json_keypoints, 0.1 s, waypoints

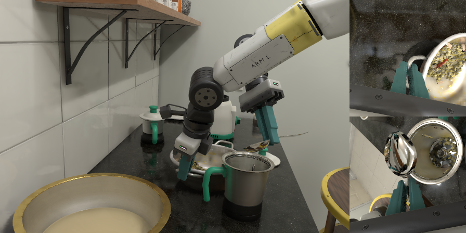R 467 75 1065, -28 54 -79, 61 -53 -58, 8. L 677 101 957, 18 -33 -93, -30 -92 26, 8. Camera 581 834 1307, 17 -95 -26, -98 -19 5
{"right": {"points": [500.3, 10.0, 1159.8, 458.0, 82.6, 1073.0, 475.3, 67.6, 1056.6]}, "left": {"points": [655.5, 140.1, 1068.6, 673.3, 88.2, 961.0, 681.6, 113.7, 953.6]}}

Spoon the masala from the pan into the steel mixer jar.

{"right": {"points": [494.7, 16.2, 1160.4, 464.3, 84.2, 1065.8, 478.7, 74.2, 1056.1]}, "left": {"points": [653.9, 140.2, 1068.1, 673.9, 91.3, 959.9, 680.1, 109.9, 954.6]}}
